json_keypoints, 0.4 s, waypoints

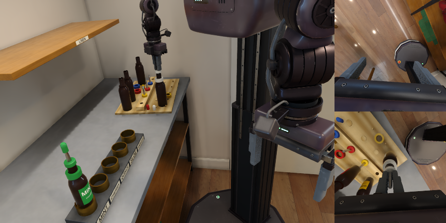R 27 -465 219, 0 0 -100, -15 99 0, 10. L 335 366 296, 0 0 -100, 0 -100 0, 110. Base. Camera 678 529 637, -49 -72 -49, -79 61 -11
{"right": {"points": [27.1, -464.7, 339.3, 29.6, -480.1, 219.4, 25.0, -450.0, 219.3]}, "left": {"points": [335.6, 366.6, 416.3, 335.4, 301.4, 296.4, 335.4, 431.4, 296.2]}, "base": [0.0, 0.0, 0.000]}

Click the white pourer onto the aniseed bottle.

{"right": {"points": [28.5, -463.7, 319.0, 29.6, -473.5, 199.0, 26.6, -453.7, 199.1]}, "left": {"points": [335.8, 368.0, 415.9, 335.7, 302.8, 296.0, 335.7, 432.8, 295.7]}, "base": [0.1, 0.1, 0.000]}
